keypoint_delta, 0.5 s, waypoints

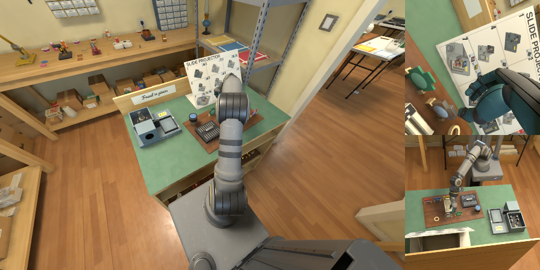R 113 525 701, 28 94 20, -59 0 81, 23, tips 13 22 105, 20 57 105, 5 57 106. Base. Camera 641, 0 79 62, 100 0 0

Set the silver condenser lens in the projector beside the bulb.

R515552509t500500500m500500500 B500500500
